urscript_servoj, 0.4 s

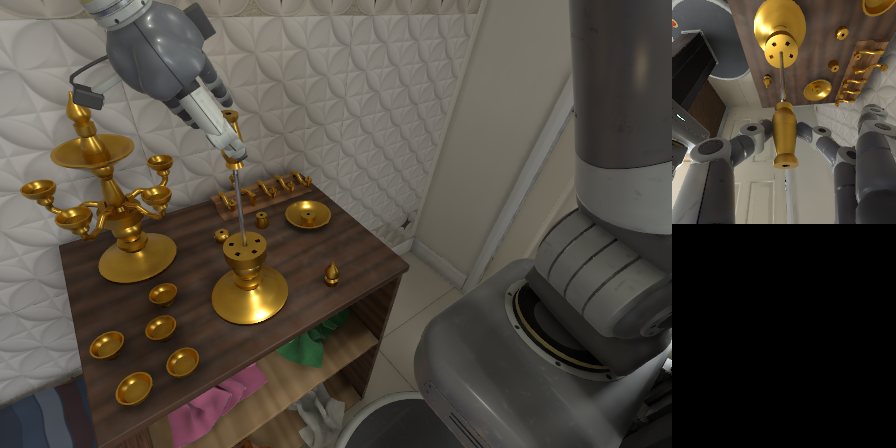R joints -70 28 -40 85 -42 107 5, 491 246 355, 1 -48 -87, 99 -10 6, 24, tips 0 -24 175, 30 103 173, 0 23 177, -30 104 173. Torso joints 736. Base. Camera 57 399 571, 59 -50 -63, -59 -80 8
servoj([-1.2243, 0.4801, -0.6957, 1.4871, -0.7267, 1.8707, 0.0861])
rq_move(215)
set_thumb([0.000, -0.024, 0.175])
set_index([0.030, 0.103, 0.173])
set_middle([0.000, 0.023, 0.177])
set_ring([-0.030, 0.104, 0.173])
set_torso([0.736])
set_base([0.000, 0.000, 0.0000])

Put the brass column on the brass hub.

servoj([-1.2154, 0.5059, -0.6752, 1.5453, -0.6651, 1.7625, 0.1603])
rq_move(240)
set_thumb([0.000, -0.002, 0.166])
set_index([0.030, 0.109, 0.170])
set_middle([0.000, -0.010, 0.162])
set_ring([-0.030, 0.109, 0.169])
set_base([0.000, 0.000, -0.0004])
